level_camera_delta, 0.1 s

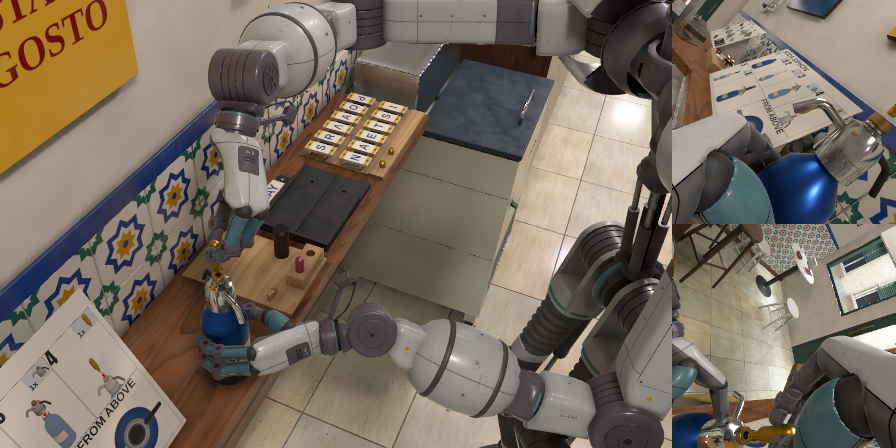R -156 712 737, -45 88 -18, 38 0 -92, 9, tips 21 41 153, 33 70 154, 9 73 154. L -165 911 735, -85 20 49, 51 1 86, 69, tips 22 -12 153, 29 -101 154, 6 -102 154. Base. Camera 1021, 2 67 74, 100 -3 0

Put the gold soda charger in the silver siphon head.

R500504499502500499491t499506498i500498499m500496498 L500500500500500500485t502474497i500516498m500510498 B500500500
